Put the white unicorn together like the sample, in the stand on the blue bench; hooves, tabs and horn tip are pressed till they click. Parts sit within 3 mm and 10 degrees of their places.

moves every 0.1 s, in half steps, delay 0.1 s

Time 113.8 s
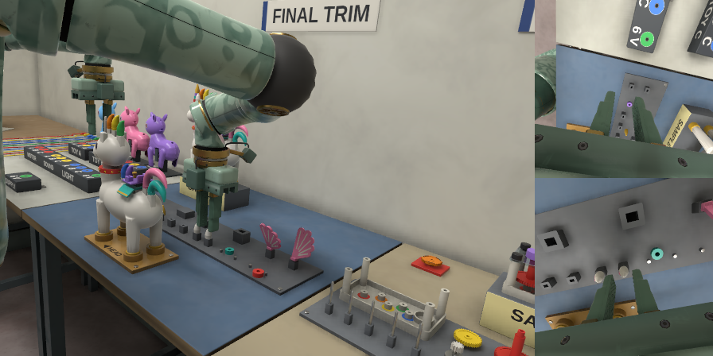C515 R478582438500600499574500433024e504503375 L402545499500600500568500573025e330492487

R500514498
hold
hold
R500498500500502500476
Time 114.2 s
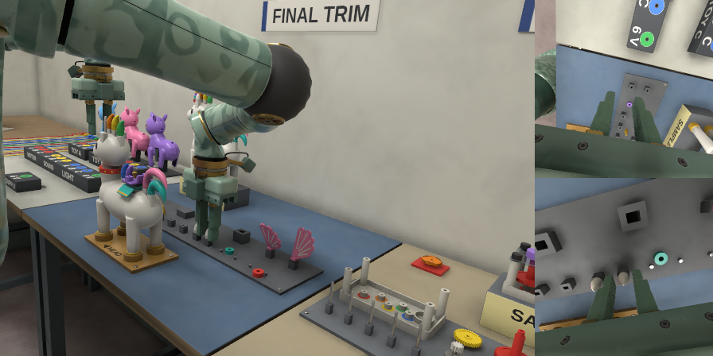C515 R478584438500600500574500433024e504504375 L402545499500600500568500573025e330492487

hold
hold
hold
R498496498
R498474498
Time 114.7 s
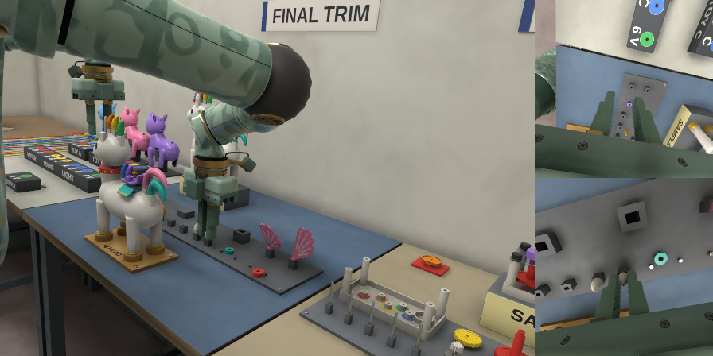C515 R478584438500600499574500433011e504504375 L402545499500600500568500573025e330492487

R494448499
R477426498
R459416498
R449412498
